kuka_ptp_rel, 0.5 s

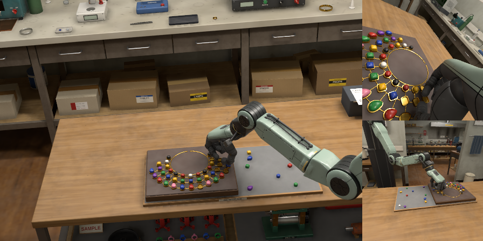R joints -23 29 79 -2 -71 3, 711 283 53, 0 0 -100, 94 34 0, 5, tips 22 40 129, 24 73 130, 8 53 86, -14 48 78. Torso joints 699. Camera -638 890 1216, 78 -28 -56, -38 -92 -7

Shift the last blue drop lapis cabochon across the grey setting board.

PTP_REL {A1 7.40, A2 -4.07, A3 3.65, A4 -1.25, A5 0.64, A6 2.02}
GRIP(8.8)
SET_middle({middle_x 0.0, middle_y -1.3, middle_z 2.5})
